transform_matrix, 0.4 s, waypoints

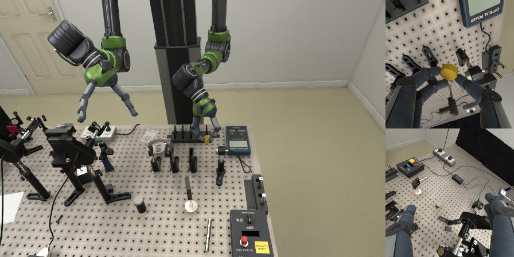R 653 -106 358, 71 24 -66, 58 -73 36, 126, tips 0 -75 146, 12 74 147, -12 74 147. L 529 163 142, 37 4 -93, 41 89 21, 18, tips 0 18 144, 12 -24 147, -12 -9 143. Camera 1166 188 751, -75 -9 -66, -6 100 -6
right matrix: 0.390 0.583 0.713 0.653 0.643 -0.726 0.242 -0.106 0.659 0.364 -0.658 0.358; gripper: 0.126; thumb: 0.000 -0.075 0.146; index: 0.012 0.074 0.147; middle: -0.012 0.074 0.147
left matrix: -0.831 0.412 0.373 0.529 0.459 0.887 0.042 0.163 -0.313 0.206 -0.927 0.142; gripper: 0.018; thumb: 0.000 0.018 0.144; index: 0.012 -0.024 0.147; middle: -0.012 -0.009 0.143

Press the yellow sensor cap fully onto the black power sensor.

right matrix: 0.353 0.441 0.825 0.668 0.608 -0.778 0.155 -0.169 0.711 0.447 -0.543 0.427
left matrix: -0.692 0.696 0.190 0.566 0.716 0.630 0.301 0.159 0.090 0.344 -0.934 0.169; gripper: 0.002; thumb: 0.000 0.003 0.139; index: 0.012 0.001 0.138; middle: -0.012 -0.004 0.141
